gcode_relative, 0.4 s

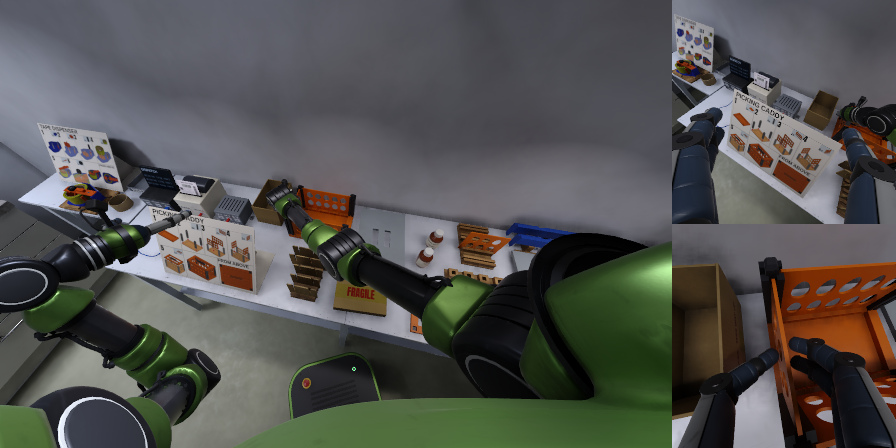R 787 8 136, 41 -41 -81, -54 -83 15, 11, tips 0 -14 144, 12 14 146, -12 14 146. L 525 334 465, 84 0 -54, 0 -100 0, 126, tips 0 75 145, 12 -74 147, -12 -74 147. Base. Camera 106 -16 899, 57 -14 -81, -24 -97 0

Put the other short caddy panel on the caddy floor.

T1 G91 G1 X0.0 Y0.0 Z0.0 A0.0 B0.0 C0.0 S29.9
T1 M100 (thumb) 0.0 -0.1 1.1
T1 M100 (index) 0.0 1.2 1.0
T1 M100 (middle) 0.0 -0.2 1.0
